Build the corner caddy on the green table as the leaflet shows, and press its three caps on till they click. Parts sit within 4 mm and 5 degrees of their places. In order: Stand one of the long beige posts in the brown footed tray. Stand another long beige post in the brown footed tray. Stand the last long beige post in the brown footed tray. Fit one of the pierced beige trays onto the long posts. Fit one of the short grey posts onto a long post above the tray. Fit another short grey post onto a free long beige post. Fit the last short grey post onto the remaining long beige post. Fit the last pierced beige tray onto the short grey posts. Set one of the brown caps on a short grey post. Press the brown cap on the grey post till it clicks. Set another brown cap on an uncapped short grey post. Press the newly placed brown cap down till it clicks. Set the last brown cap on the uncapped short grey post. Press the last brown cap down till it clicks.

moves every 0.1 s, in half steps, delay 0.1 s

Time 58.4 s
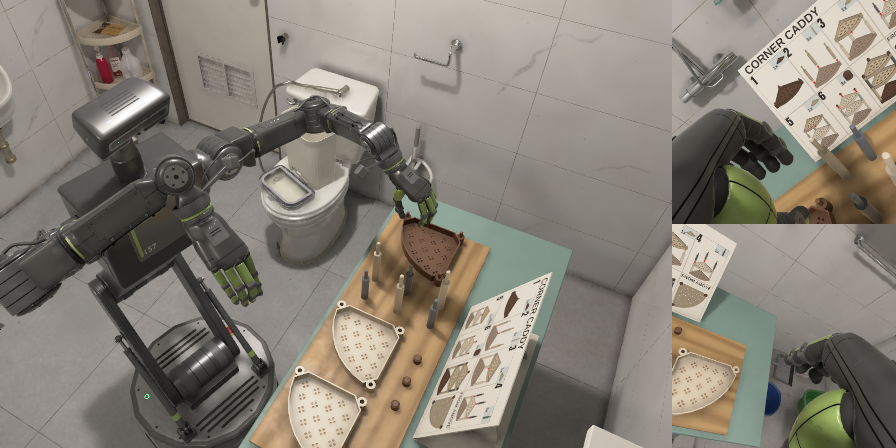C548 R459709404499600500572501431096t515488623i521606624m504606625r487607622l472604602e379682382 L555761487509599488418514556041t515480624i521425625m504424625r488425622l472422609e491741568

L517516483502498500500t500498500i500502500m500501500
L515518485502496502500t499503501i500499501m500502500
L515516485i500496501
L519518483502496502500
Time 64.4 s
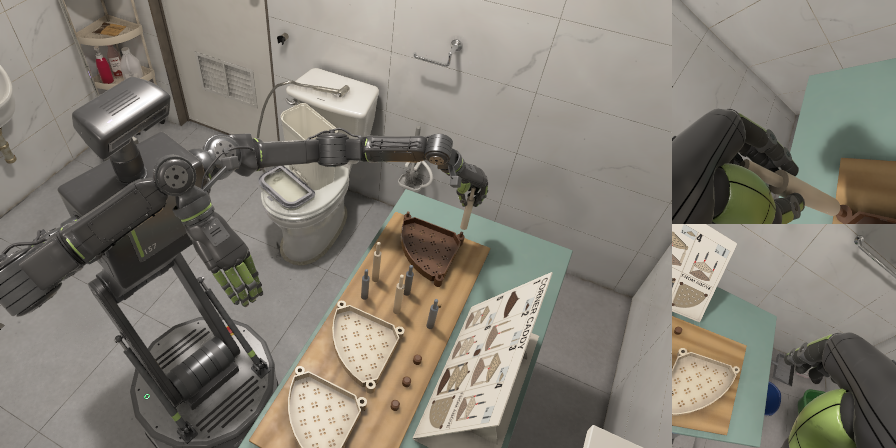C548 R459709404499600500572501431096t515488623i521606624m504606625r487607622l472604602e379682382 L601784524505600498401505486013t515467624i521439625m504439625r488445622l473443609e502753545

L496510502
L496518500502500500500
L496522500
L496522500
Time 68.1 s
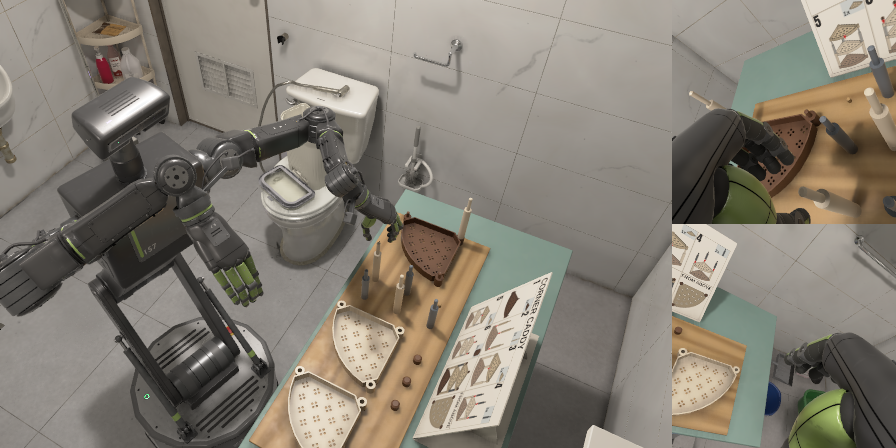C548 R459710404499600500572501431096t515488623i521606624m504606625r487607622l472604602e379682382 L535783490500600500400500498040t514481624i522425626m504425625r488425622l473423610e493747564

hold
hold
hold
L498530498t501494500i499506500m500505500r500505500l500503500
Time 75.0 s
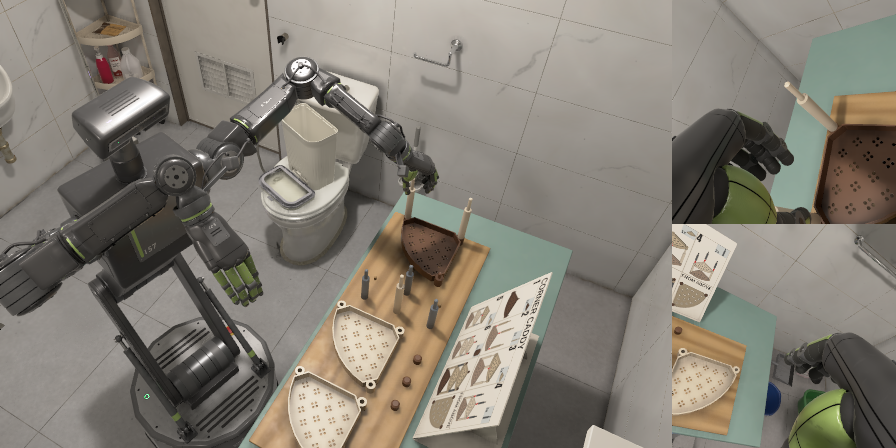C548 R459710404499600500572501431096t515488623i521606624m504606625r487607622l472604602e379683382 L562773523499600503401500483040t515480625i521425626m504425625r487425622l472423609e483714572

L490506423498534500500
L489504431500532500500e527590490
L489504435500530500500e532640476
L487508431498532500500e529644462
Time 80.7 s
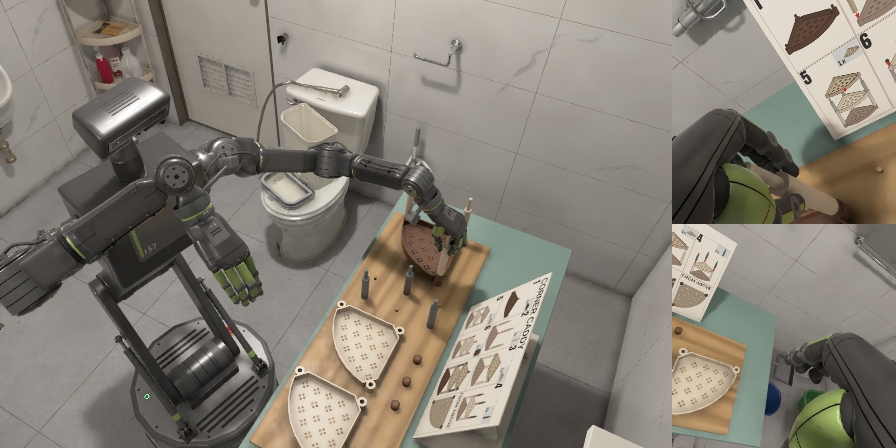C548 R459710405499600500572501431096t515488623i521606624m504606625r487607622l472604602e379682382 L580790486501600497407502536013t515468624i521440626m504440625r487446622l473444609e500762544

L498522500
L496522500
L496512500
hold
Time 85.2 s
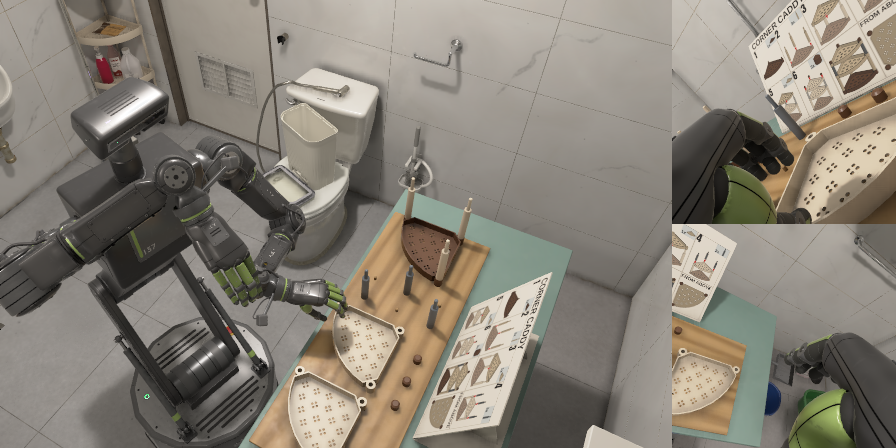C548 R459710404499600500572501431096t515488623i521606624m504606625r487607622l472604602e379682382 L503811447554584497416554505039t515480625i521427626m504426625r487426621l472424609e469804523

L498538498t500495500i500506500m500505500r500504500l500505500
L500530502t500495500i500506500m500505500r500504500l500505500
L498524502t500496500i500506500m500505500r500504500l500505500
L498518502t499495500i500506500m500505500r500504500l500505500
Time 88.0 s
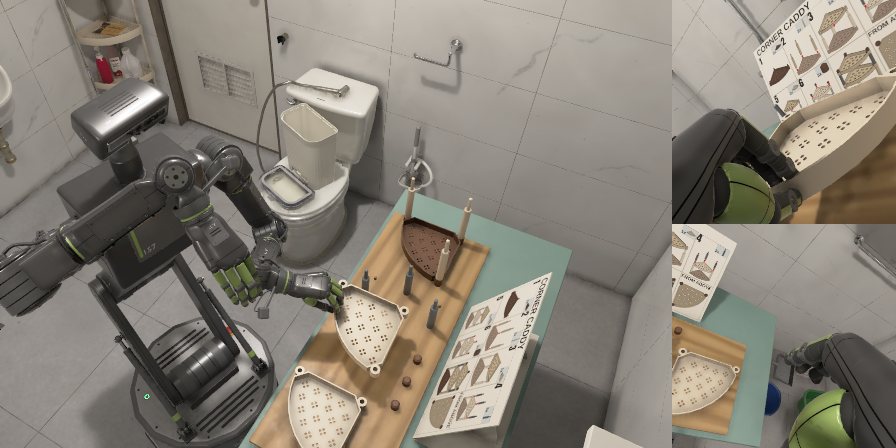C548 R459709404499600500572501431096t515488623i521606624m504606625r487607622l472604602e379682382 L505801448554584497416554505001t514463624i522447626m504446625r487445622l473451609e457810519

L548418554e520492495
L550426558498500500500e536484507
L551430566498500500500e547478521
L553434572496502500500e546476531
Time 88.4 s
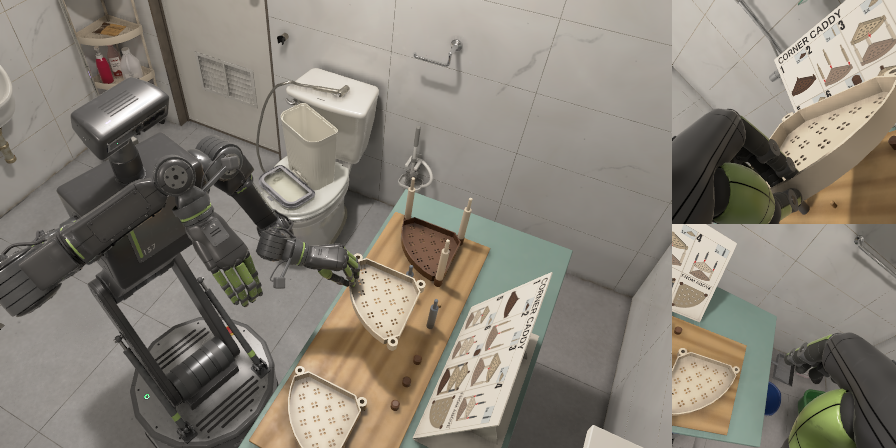C548 R459709404499600500572501431096t515488623i521606624m504606625r487607622l472604602e379682382 L516785459553585496415553505001t514463624i522447626m504446625r487445622l473451609e462808519

L553442574496502500500e537476539
L552448578496502500500e531476544
L550454582496502500500e522476552
L552460586t504485495m501501500
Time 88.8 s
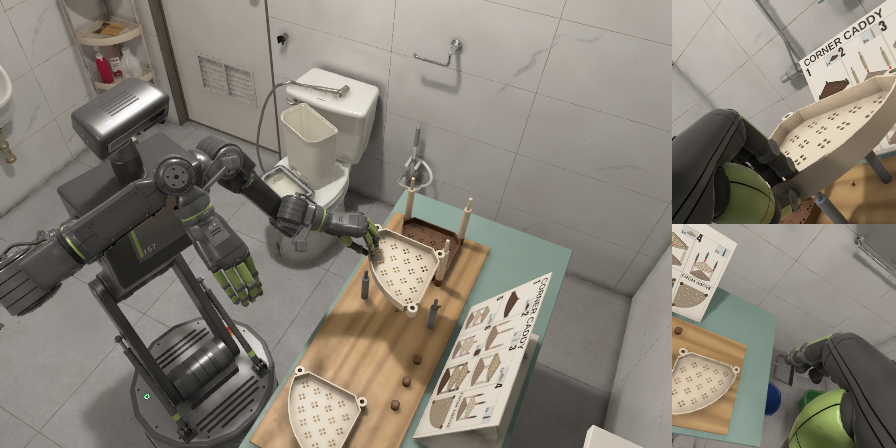C548 R459709405499600500572501431096t515488623i521606624m504606625r487607622l472604602e379682382 L528773474551585493415552505001t514463624i522447626m504446625r487445622l473451609e471803526

L552468588496502498500
L550476590496502498500
L547482594496502498500
L547486594496500498500
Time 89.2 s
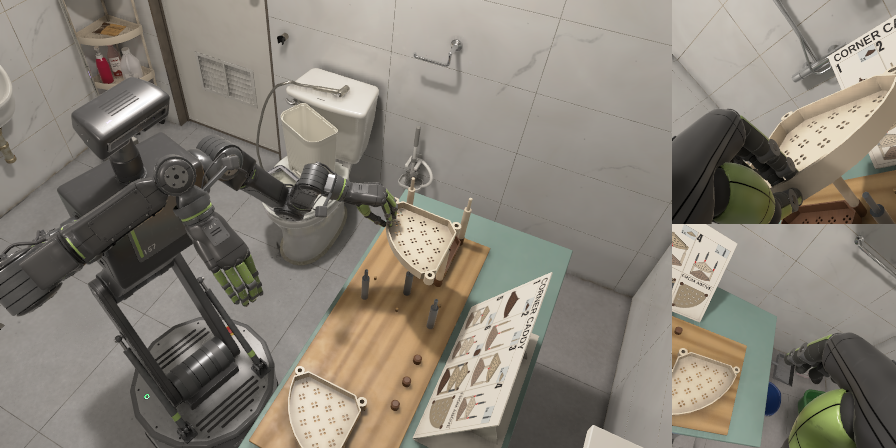C548 R459710405499600500572501431096t515488623i521606624m504606625r487607622l472604602e379682382 L540767493551585490415552505001t515463624i522447626m505446625r487445622l473451609e472799538

L547494594496500498500
L547502596496498498500
L542510589496498496500
L536514581496498496500
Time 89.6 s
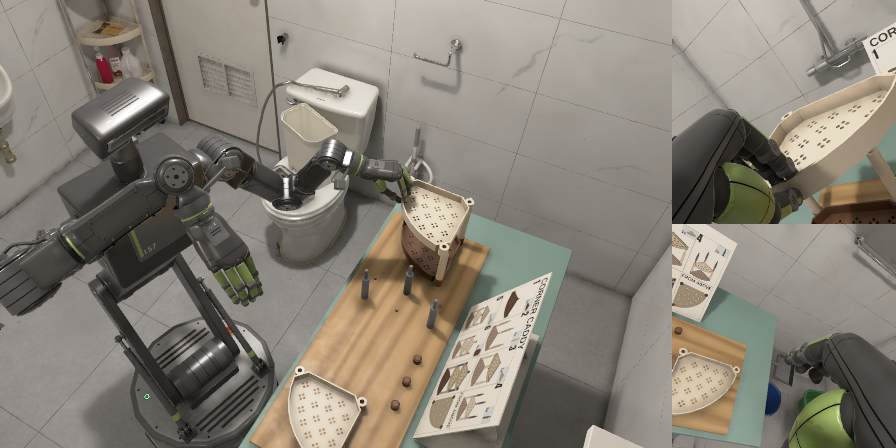C548 R459710405499600500572501431096t515488623i521606624m504606625r487607622l472604602e379682382 L551766513551585488415552504001t515463624i522447626m505446625r487445622l473451609e468798547

L525512562496496496500
L515508539
L505502518
L500498506r501505498
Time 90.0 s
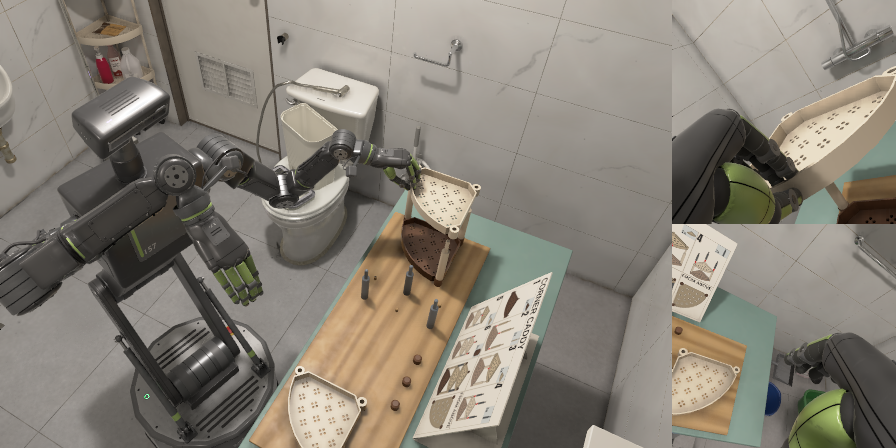C548 R459709405499600500572501431096t515488623i521606624m504606625r487607622l472604602e379683382 L558769527553584487415553502001t515463624i522447626m505446625r487445622l473451609e464799549

hold
L496496498500500498500
hold
L490502501500500500500
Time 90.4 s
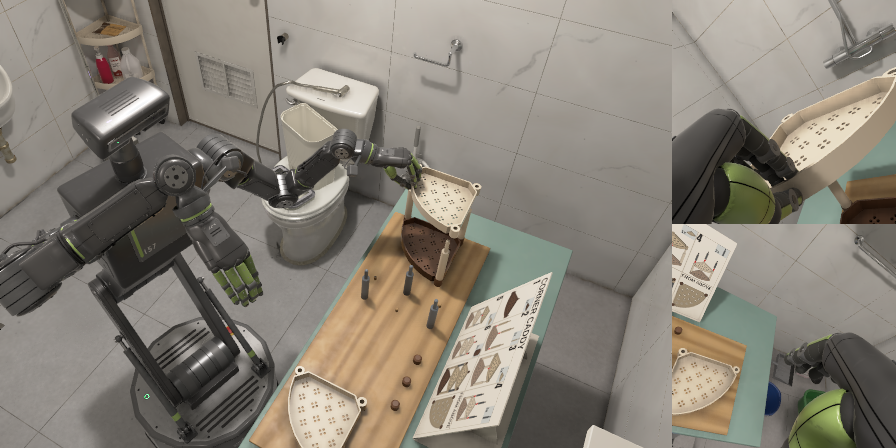C548 R459710404499600500572501431096t515488623i521606624m504606625r487607622l472604602e379683382 L558770528553584487416554502001t515463624i522447626m505446625r488445622l473451609e464799550

L484506503500502500500
L486510503500502500500
L492514501
L496516500
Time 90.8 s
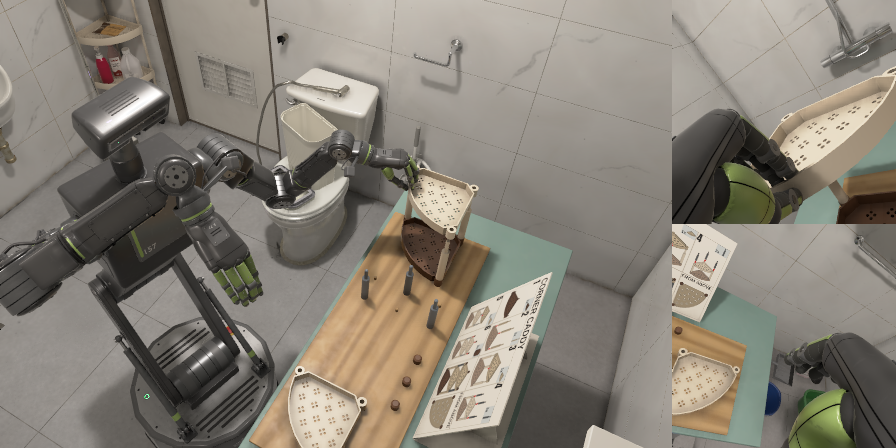C548 R459710405499600500572501431096t515488623i521606624m504606625r487607622l472604602e379683382 L556771528552584487415553503001t515463624i522447626m505446625r488445622l473451609e462800550

L498518500
L498522500
L496526500500500500500
L496532500
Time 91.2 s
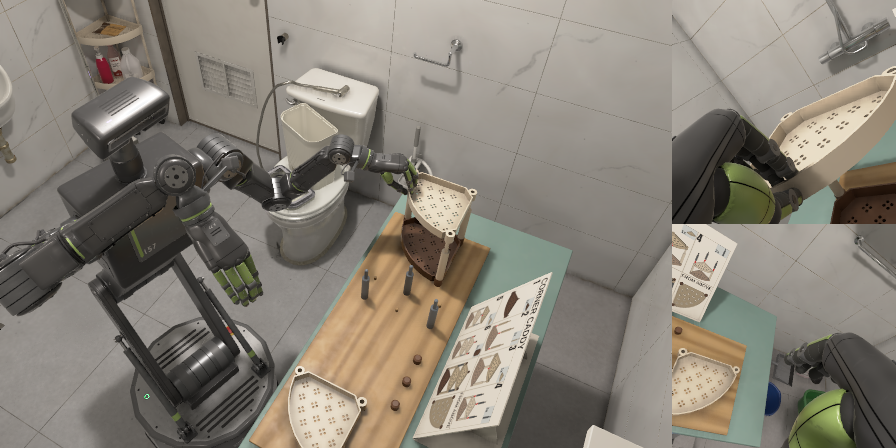C548 R459710405499600500572501431096t515488623i521606624m504606625r487607622l472604602e379683382 L556776528552584487415553503001t515463624i522447626m505446625r488445622l473451609e458802549

L496536500
L498536500
L498530500
L498516500
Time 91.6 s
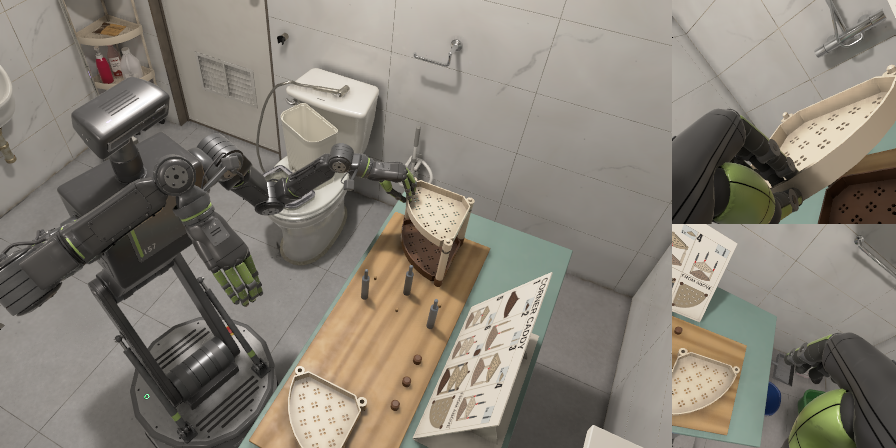C548 R459710405499600500572501431096t515488623i521606624m504606625r487607622l472604602e379683382 L556784528552584487415553503001t515463624i522447626m505446625r488445622l473451609e453804547

hold
Lt504485495m499500500l501500500
hold
Lt503489497i499507498r500503498
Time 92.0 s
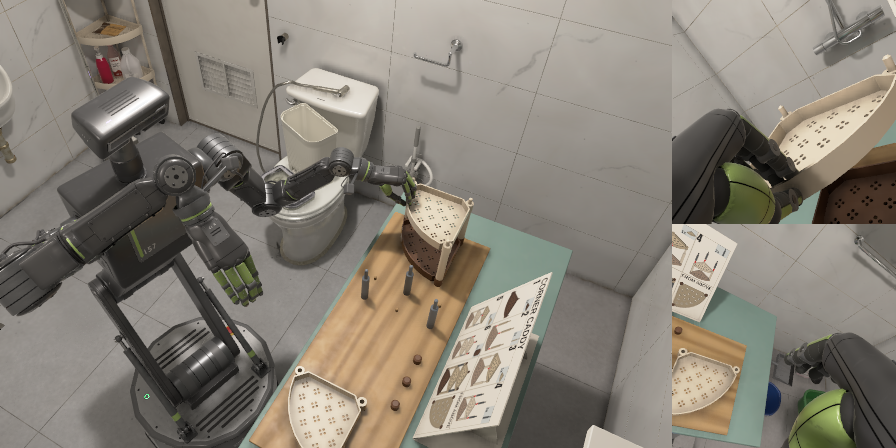C548 R459710405499600500572501431096t515488623i521606624m504606625r487607622l472604602e379683382 L556787528552584487415553503001t515463624i522447626m504446625r488445622l473451609e452805546

Lt501496499i500502499m501500500r500501499l499500500
L496492500t500501500i500499500m501499500r500499500l499498500
L496488500t500503500i500497500m501497500r500497500l498496501
L498484500t500505500i500496500m500495500r500495500l499495500
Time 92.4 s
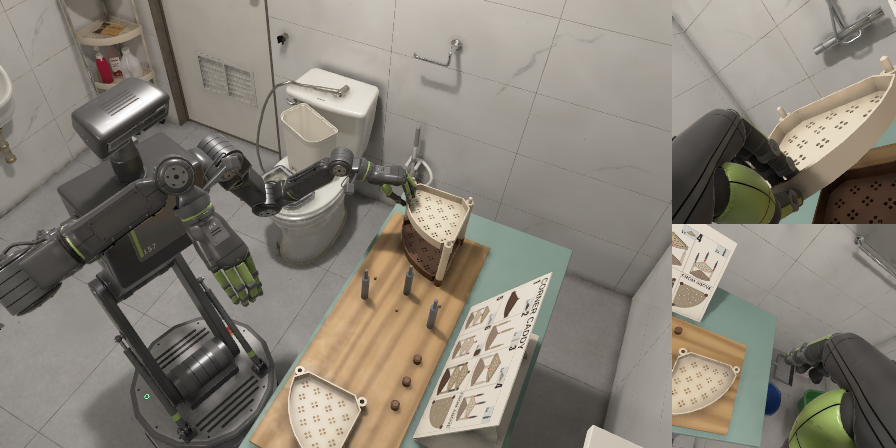C548 R459710405499600500572501431096t515488623i521606624m504606625r487607622l472604602e379683382 L556787528552584487415553503003t515464624i522446627m504446625r488444622l473452609e452805546

L498466500502502500500t500517499i499482499m500484500r500482500l499476501
L496448496502504504500t500517500i499481499m500486500r500485500l501474500
L494454475505512510500t500511500i499485499m500487500l501480500
L489470453511522517500i500494499r500495500
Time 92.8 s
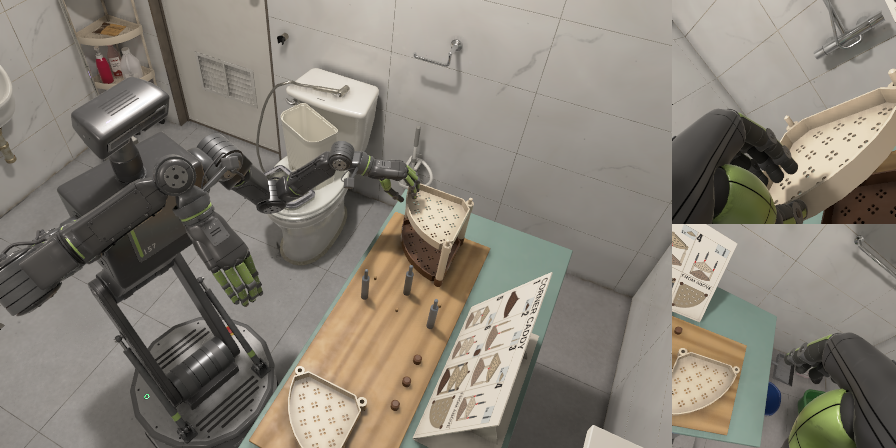C548 R459710405499600500572501431096t515488623i521606624m504606625r487607622l472604602e379683382 L556780528551585487415552504030t515477624i521431626m505432625r488430622l471431610e457802549

L485486429513528519500
L482494412512528521500
L483502406514528521500
L485506409515528519500
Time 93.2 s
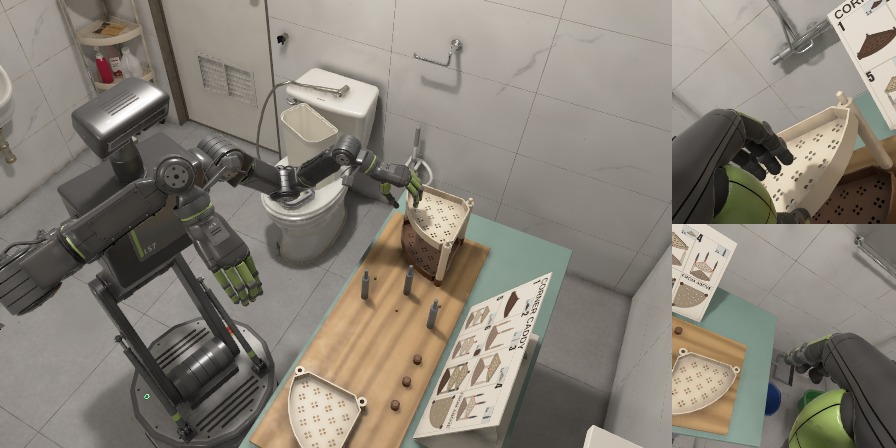C548 R459710405499600500572501431096t515488623i521606624m504606625r487607622l472604602e379683382 L553777514537592486411539524040t515481624i521425625m505426625r488425622l472424610e468795553

L491512411513528519500
L494516415510528521500
L500524422510528521500
L507532426513526519500
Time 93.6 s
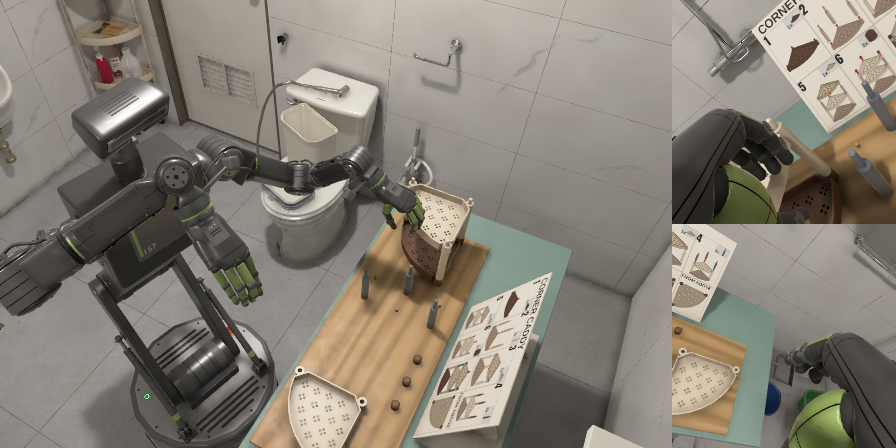C548 R459710404499600500572501431096t515488623i521606624m504606625r487607622l472604602e379682382 L551780495520598491414522546040t515481624i521425625m505426625r488425622l472424610e480787551

L519538435511524519500
L526542446509524517500
L525536462507518513500
L518526477503512508500
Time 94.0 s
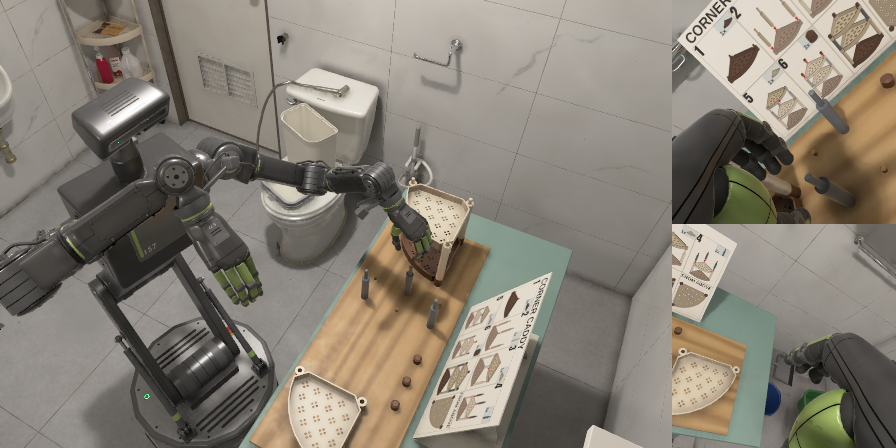C548 R459710404499600500572501431096t515488623i521606624m504606625r487607622l472604602e379682382 L554789481504600498422505562040t515481624i521425625m505426625r488425622l472424610e489781544

L507512488
L500502496500502500500
hold
hold
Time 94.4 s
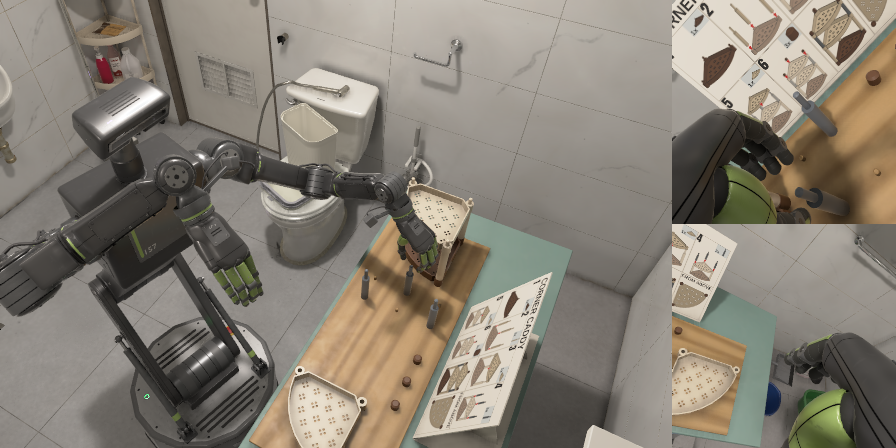C548 R459710405499600500572501431096t515488623i521606624m504606625r487607622l472604602e379682382 L557793478500600500426500567040t515481624i521425625m505426625r488425622l472424610e491780540

L498526500t500494500i500504500m499505500r500506500l500504500
L496554500
L496564502i500504500m500505500r500506500
L498556502t500495500i500504500m500505500r500506500l500504500
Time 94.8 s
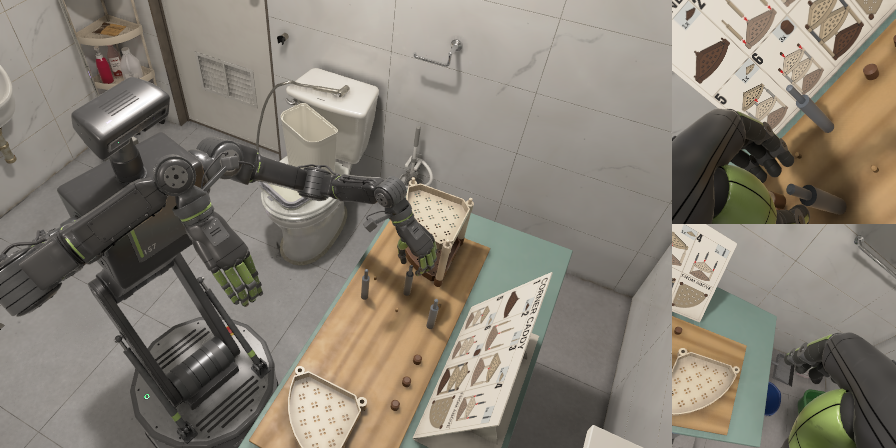C548 R459710404499600500572501431096t515488623i521606624m504606625r487607622l472604602e379682382 L556799478500600500426500567033t515477624i521428625m504430625r488429622l472427610e489783541

L498546500t500496500i500504500m500505500r500506500l500505500
L496534500t500496500i500504500m500505500r500506500l500505500
L496518500t500496500i500504500m500505500r500506500l501506500
Lt500496500i500504500m500505500r500506500l501506500
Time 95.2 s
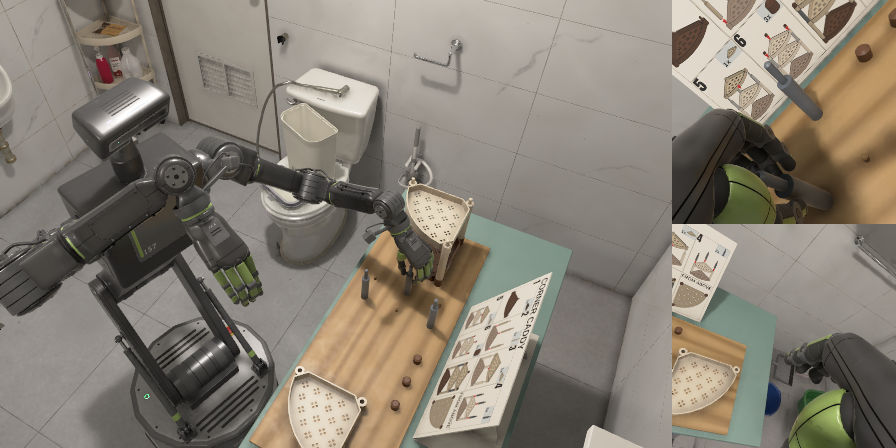C548 R459710405499600500572501431096t515488623i521606624m504606625r487607622l472604602e379682382 L556809478500600500426500567023t515472624i521433625m504436625r488436622l472432610e486786541

Lt500496500i500504500m500505500r500506500l500506500
L498494500t500495500i500504500m500503500r500506499l500506500
L498480500t499500500i500504501m500500499r500506499l500506500
L498464500i500504500r500506500l500506499
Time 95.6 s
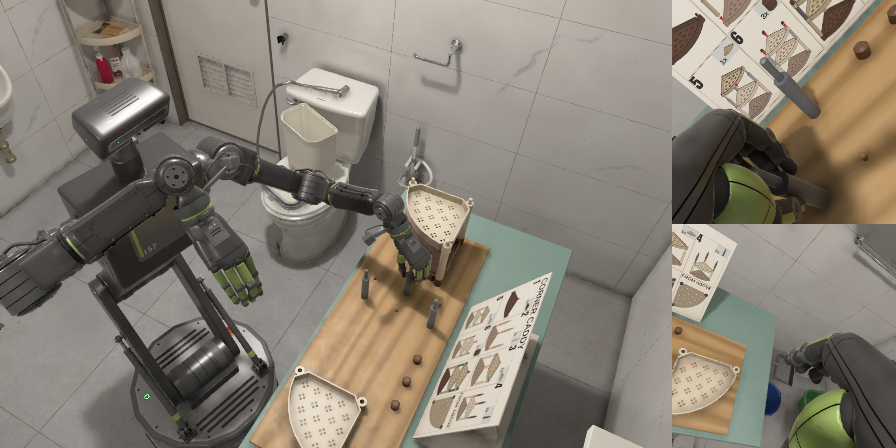C548 R459710405499600500572501431096t515488623i521606624m504606625r487607622l472604602e379682382 L556810478500600500426500567015t516469625i521437625m504440626r488444622l472439610e485787541

L498444500t500494498i500501499m500503499r500499500l500501499
L496438500t501488497i499501498m500504499
L496456500t501489497i499501499
Lt501492498
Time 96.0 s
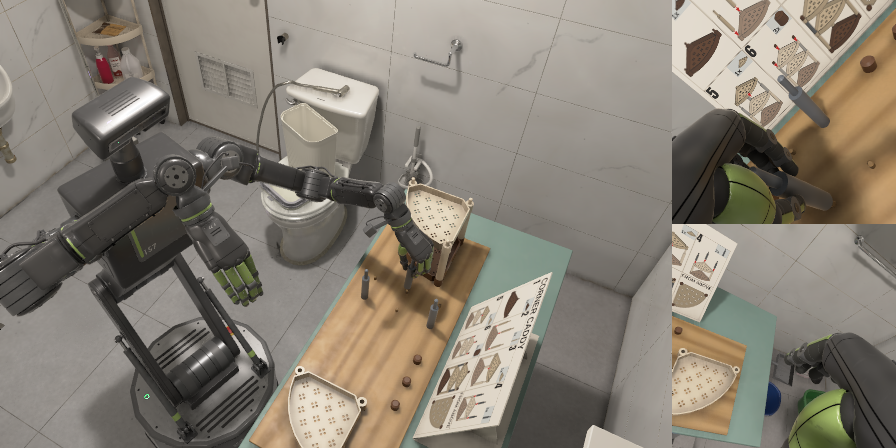C548 R459710405499600500572501431096t515488623i521606624m504606625r487607622l472604602e379682382 L557800478500600500426500567014t515468624i521438625m504439626r488446621l472443609e489783541

L498496500t500493498i500504499m501504499
Li500505499m501505499
L496492502500498500500m501505498
L494466502500492500500
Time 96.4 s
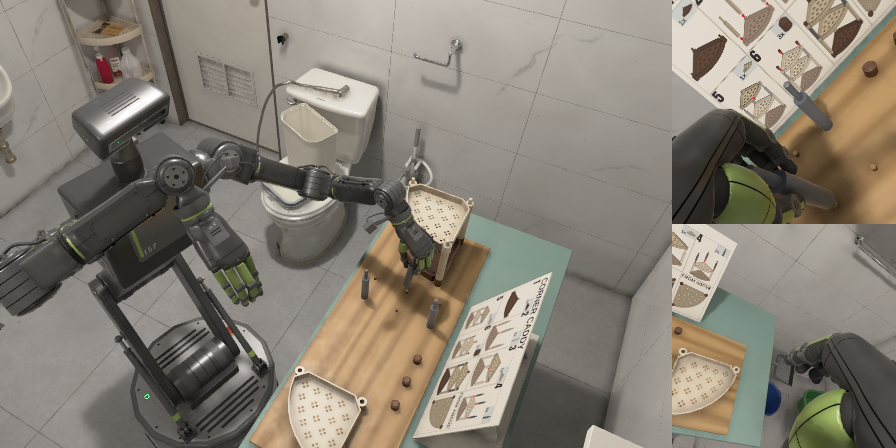C548 R459710405499600500572501431096t515488623i521606624m504606625r487607622l472604602e379682382 L557799478500600500426500567013t516467624i521437625m504439626r488445621l472442609e489783541

L494438504500484498500t499492498
L497414512502478498500
L505400520502474500500
L516398529500470500500t500490497
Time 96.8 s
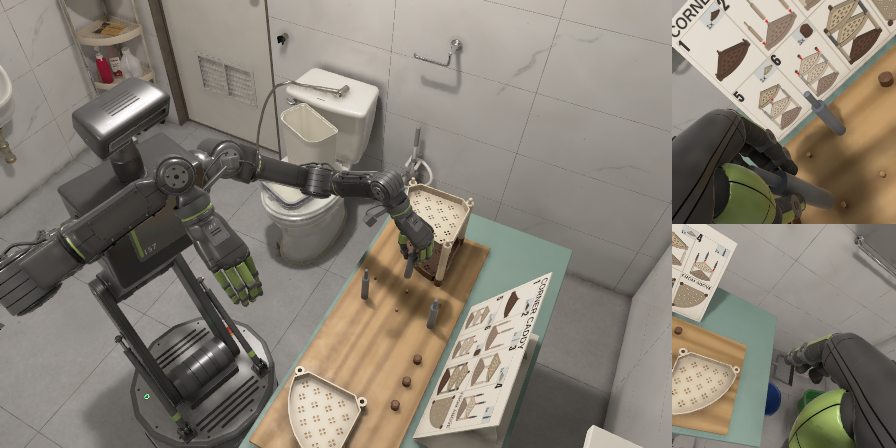C548 R459710405499600500572501431096t515488623i521606624m504606625r487607622l472604602e379682382 L556788479501600500419500559013t516467624i521438625m504440626r488445621l472442609e493779540

L525404538500470500500m500505498
L536412549500470500500
L546424558502470498500i500505498
L553440564502468498500
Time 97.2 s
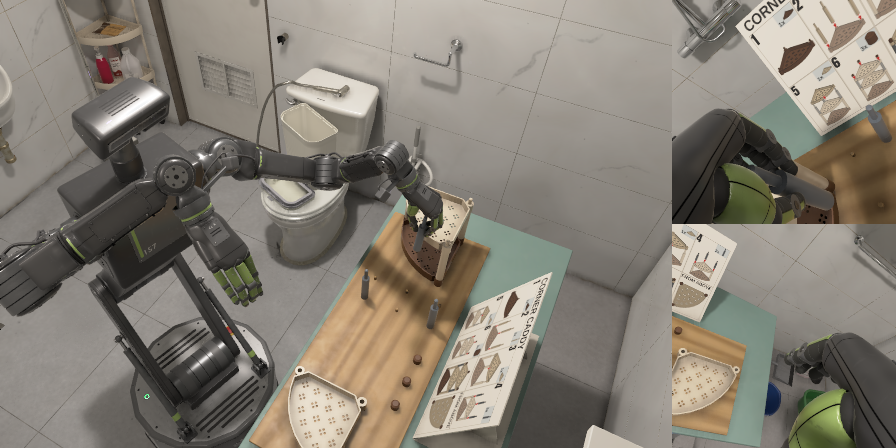C548 R459710404499600500572501431096t515488623i521606624m504606625r487607622l472604602e379682382 L562767487501600500408500539013t516467624i521438625m504440626r488445621l472442609e500768538

L561454569502468496500
L567468571502470496500
L571480571502472496500
L573486574500472494500
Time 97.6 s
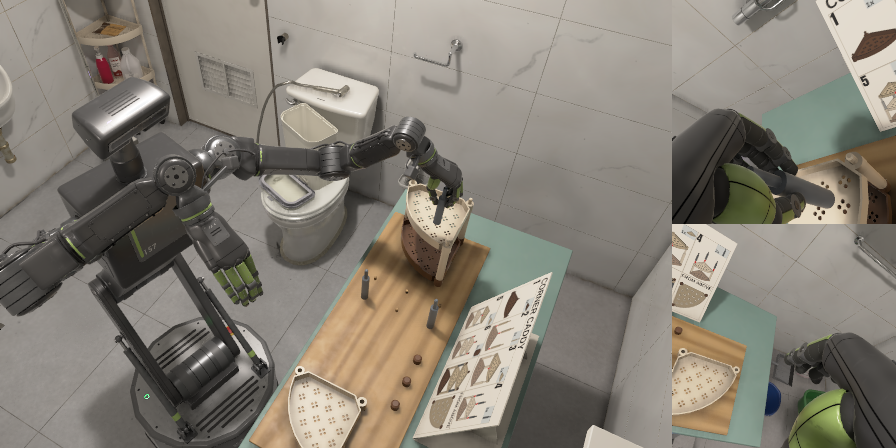C548 R459710405499600500572501431096t515488623i521606624m504606625r487607622l472604602e379682382 L576757502501600502401501517013t516467624i521438625m504440626r488445621l472442609e504758538

L573490574502472494500
L569494569502474496500
L564496563502476496500
L549498546502482496500
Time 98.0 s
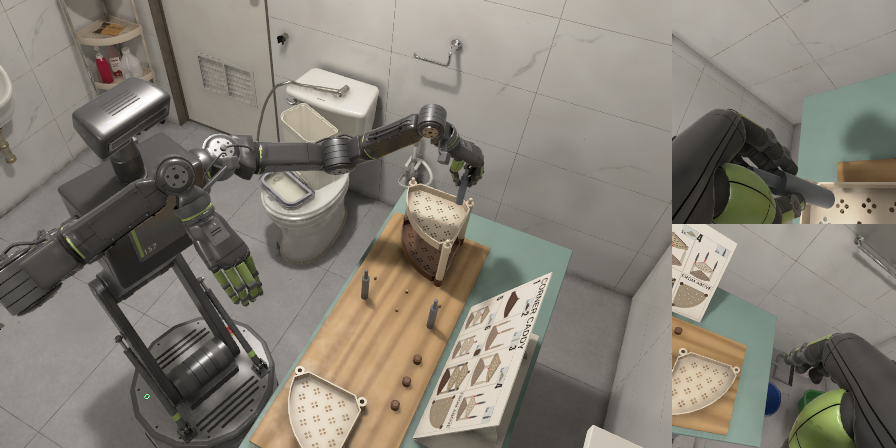C548 R459710405499600500572501431096t515488623i521606624m504606625r487607622l472604602e379682382 L592755518503600504400503496013t516467624i521438625m504440626r488445621l472442609e507750535

L532496528502488496500
L513496513
hold
hold
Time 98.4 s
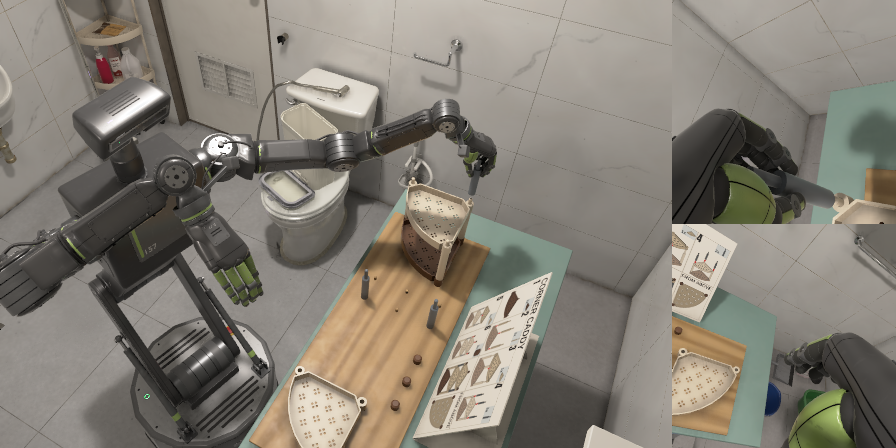C548 R459710404499600500572501431096t515488623i521606624m504606625r487607622l472604602e379682382 L600755525504600505401504486013t516467624i521438625m504440626r488445621l472442609e508744532

L498496500500500498500
Lt499491497m500506497
L496498498
L498506496502500500500
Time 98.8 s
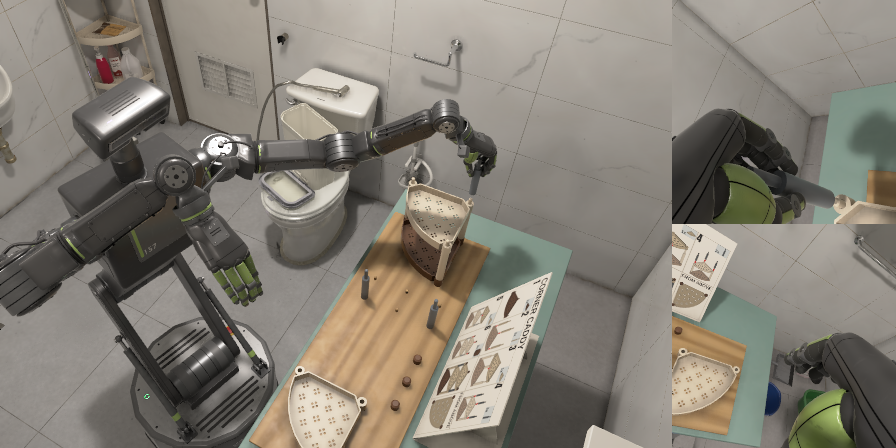C548 R459709405499600500572501431096t515488623i521606624m504606625r487607622l472604602e379682382 L601755525505600505401505486013t516467624i521438625m504440625r488445621l472442609e508744532

L502516496504500502500
L502520498504500502500
L498520500
L496522500
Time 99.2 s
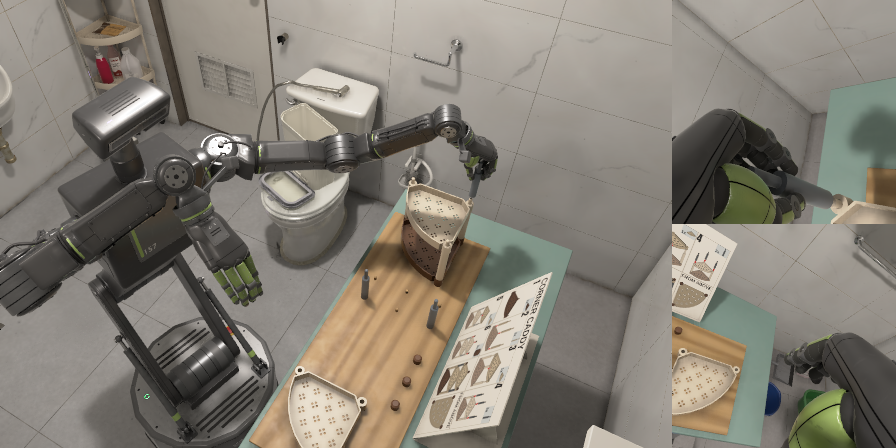C548 R459710405499600500572501431096t515488623i521606624m504606625r487607622l472604602e379682382 L601759524503600507401504486013t516467624i521438625m503440625r488445621l472442609e508745531

L496524502
L496524502
L496520500
L496510500
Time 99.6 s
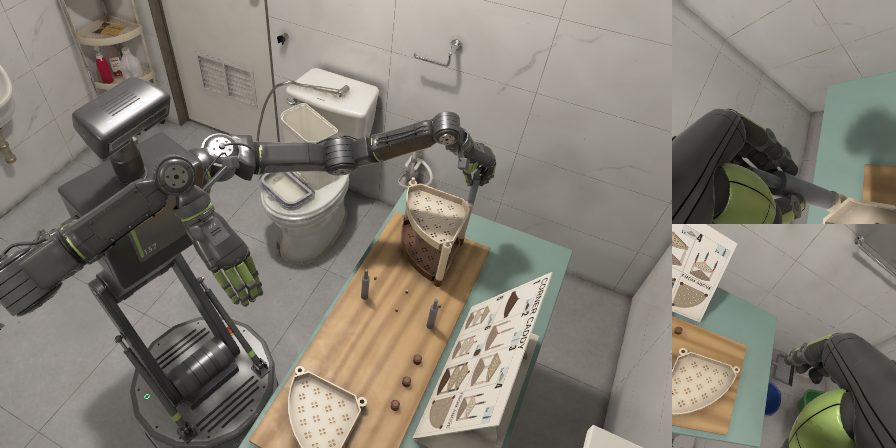C548 R459709405499600500572501431096t515488623i521606624m504606625r487607622l472604602e379682382 L601764525503600507401504486013t516467624i521438625m503440625r488445621l472442609e508748533

hold
hold
L496498500
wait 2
L494498498
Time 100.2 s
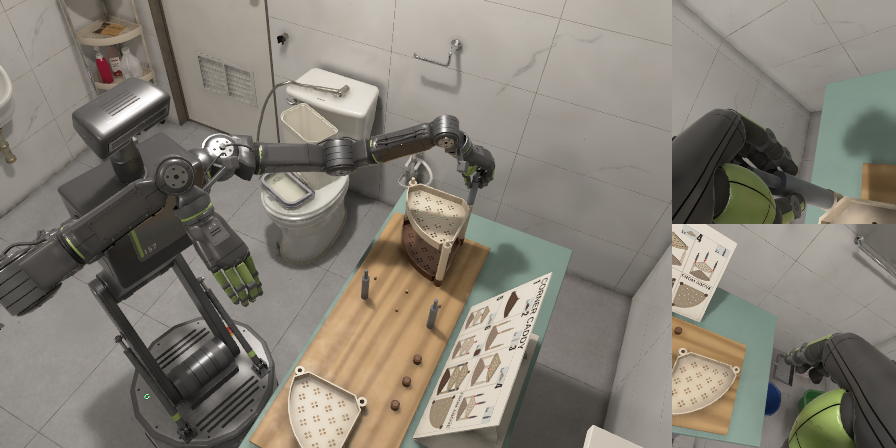C548 R459709405499600500572501431096t515488623i521606624m504606625r487607622l472604602e379682382 L601766525503600507401504486013t516467624i521439625m503440625r488445621l472442609e507749533

hold
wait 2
L496496500t499495499i500502500m501503499
L496494500t500499500i500501500m500501500
L496490500t500502500i500498500m500498500r500498500l500498500
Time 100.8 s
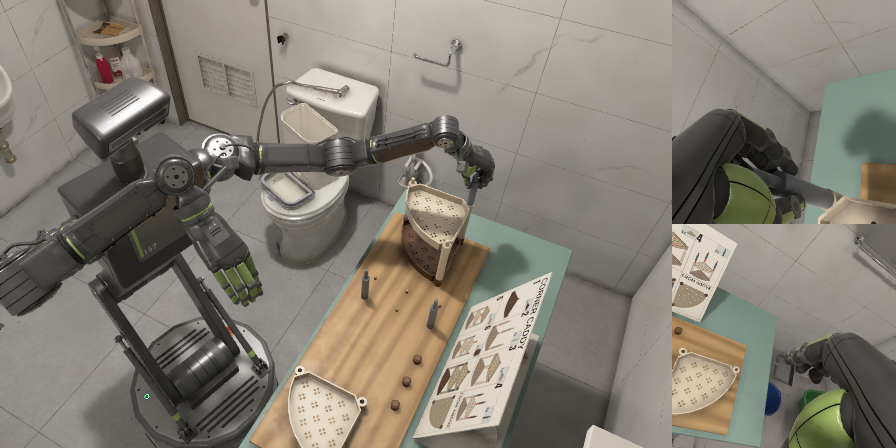C548 R459710405499600500572501431096t515488623i521606624m504606625r487607622l472604602e379682382 L601766524503600507401504486013t516468624i521438625m503440625r488445621l472442609e507750533

L496484500t500504500i500496500m500496500r500495500l500495500
L496458500t500510500i500488500m500487500r500483500l499486500
L494432500t500512500i500488500m500487500r500485500l499488501
L484412493500502498500t500509500i500493500r500487500l500488500
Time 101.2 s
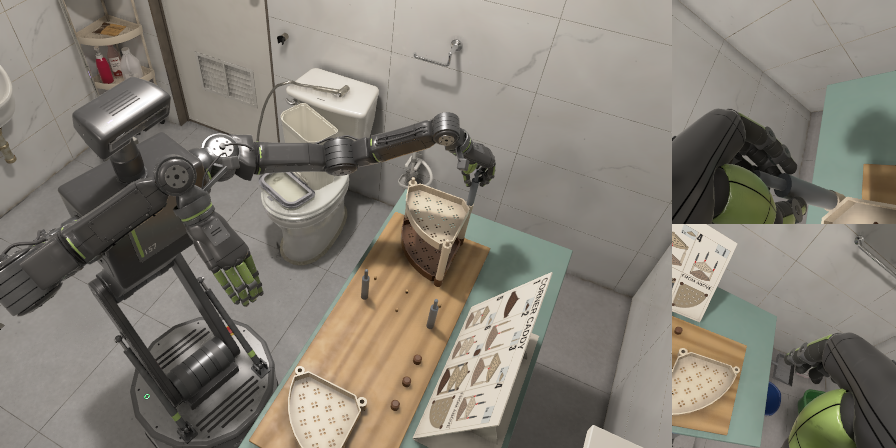C548 R459710405499600500572501431096t515488623i521606624m504606625r487607622l472604602e379682382 L601762524503600507401504486023t515472625i521433625m503435625r488438622l472436609e508747532

L471410482502504498500t500504500l501493500
L447442464502508498500m501499500l501495500
L422484446500510500500
L410520441500510502500
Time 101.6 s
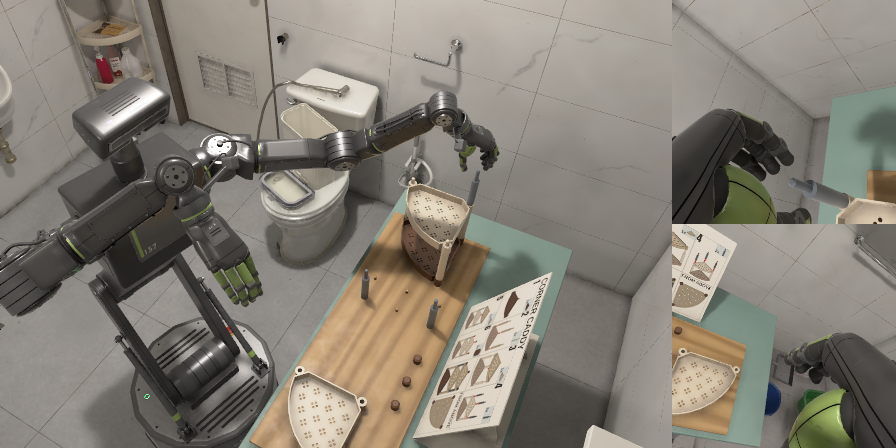C548 R459709404499600500572501431096t515488623i521606624m504606625r487607622l472604602e379682382 L595746520505600508401506489040t515481625i521426625m504425625r488425622l472424609e509743531

L410536439498508502500i500499500
L412546441498510504500
L414550442498510506500
L418554444498510506500
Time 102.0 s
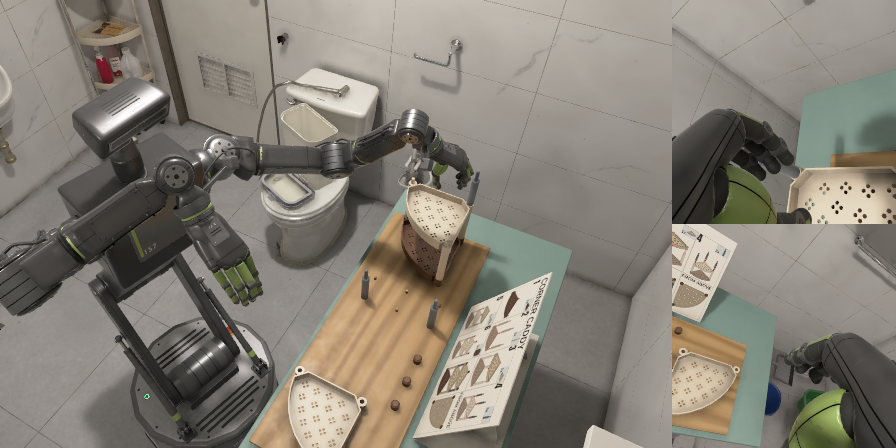C548 R459709405499600500572501431096t515488623i521606624m504606625r487607622l472604602e379682382 L577753507505600507400505497041t515481625i521426625m504425625r488425622l472423609e505757537

L420560444496512504500
L420562446496512504500e471552514
L422562446498512504500e474532528
L422560448498512504500e477512542
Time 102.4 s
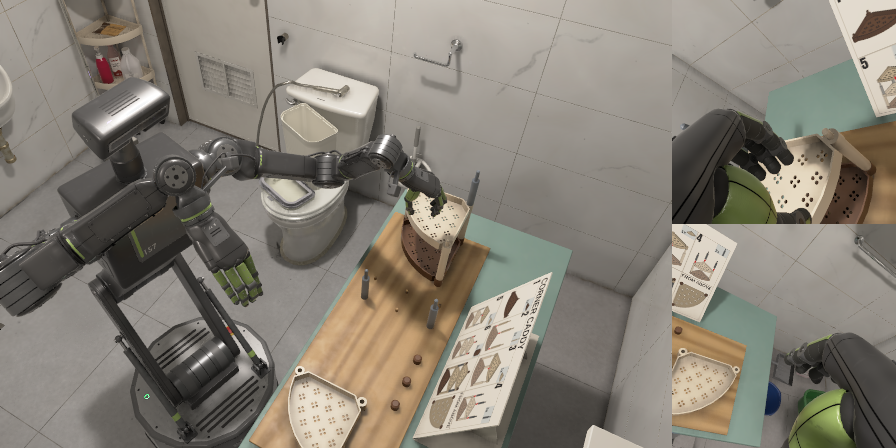C548 R459709404499600500572501431096t515488623i521606624m504606625r487607622l472604602e379682382 L560765496503600504400503505041t515481625i521425625m504425625r488425622l472423609e499769539

L420562448496512504500e479502547
L420562448496512504500e478512528
L421562450498512504500e477530508
L423560452498514504500
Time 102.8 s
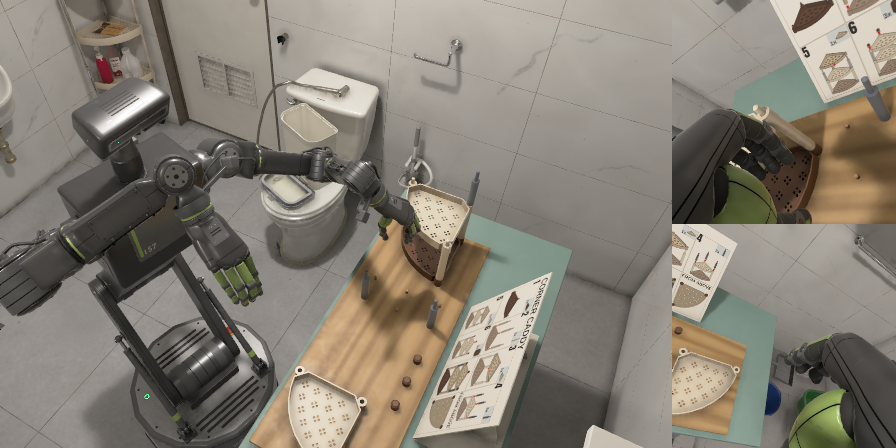C548 R459709405499600500572501431096t515488623i521606624m504606625r487607622l472604602e379682382 L543779485502600502401502513041t515481625i521425625m504425625r488425622l472423609e494771547

L429554457498512502500
L444540468498508502500
L461526479498506500500
L481512491
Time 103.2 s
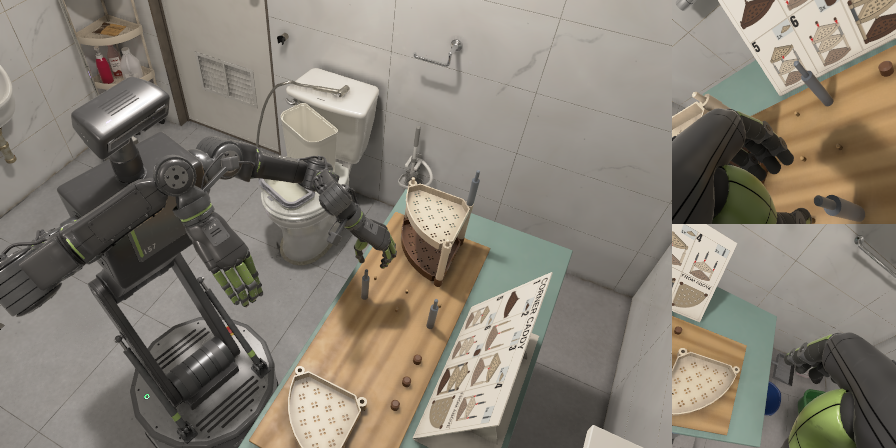C548 R459710404499600500572501431096t515488623i521606624m504606625r487607622l472604602e379682382 L529791475500600500402500522041t515481625i521425625m504425625r488425622l472423609e489779547

L492502497
hold
hold
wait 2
L498496500
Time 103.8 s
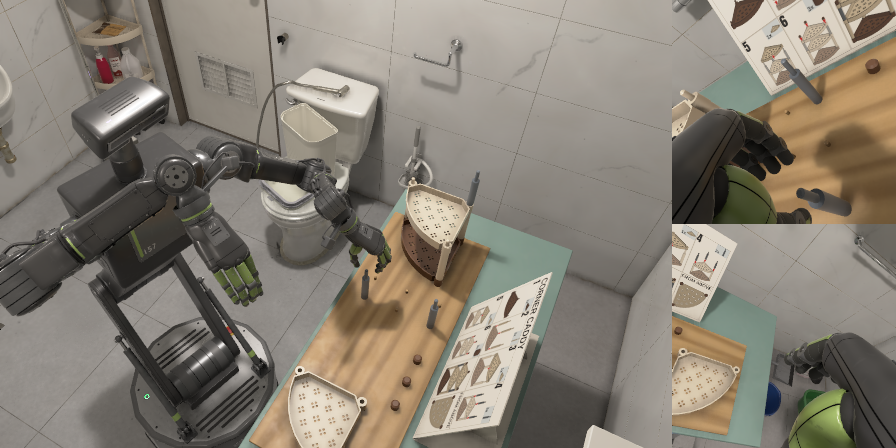C548 R459710405499600500572501431096t515488623i521606624m504606625r487607622l472604602e379682382 L527792474501600500403501523041t515481625i521425625m504425625r488425622l472423609e489780547

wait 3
L496526498t500494500i500504500m500505500r500505500l500504500
L494554498
L494566500i500504500m500505500r500505500l500504500
L496560500500500500500t500495500i500504500m500505500r500505500l500505500
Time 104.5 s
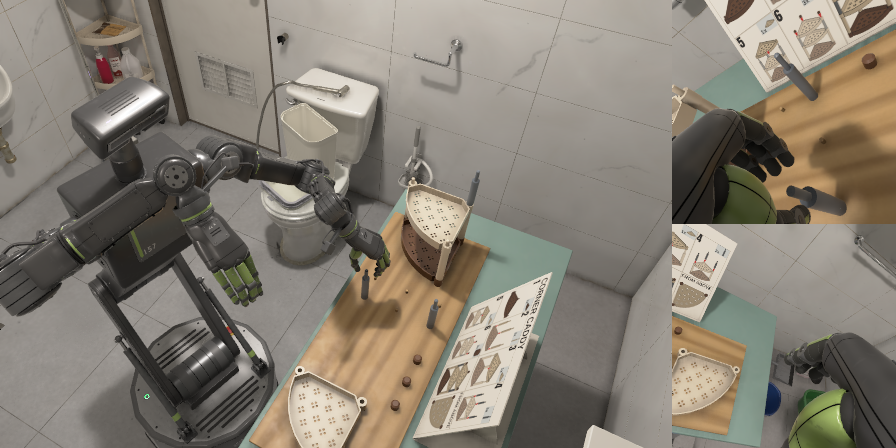C548 R459710404499600500572501431096t515488623i521606624m504606625r487607622l472604602e379682382 L527798474500600500403500523033t515477625i521428625m504429625r488429622l472426609e486782548

L496548500t499495500i500504500m500505500r500505500l500505500
L496534500i500504500m500505500r500505500l500505500
L498518500t500495500i500504500m500505500r500505500l500505500
Lt500495500i500504500m500505500r500505500l501506500
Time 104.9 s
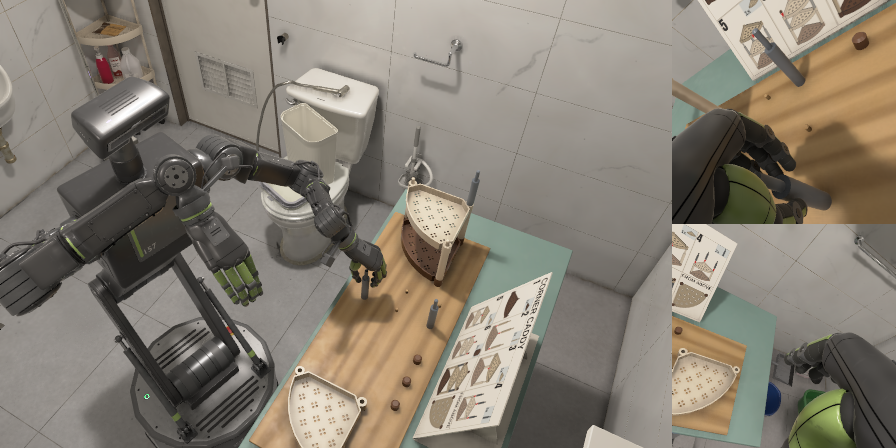C548 R459709405499600500572501431096t515488623i521606624m504606625r487607622l472604602e379682382 L526809474500600500403500523023t515472625i521433625m504435625r488435622l472431609e482785550

Lt500495500i500504500m500505500r500505500l501506500
L498494500t500500499i500504501m500501500r500505500l500506500
L498480500t500500499i500504500r500505500l500506500
L498464500i500505500m500500499r500505500l500506500
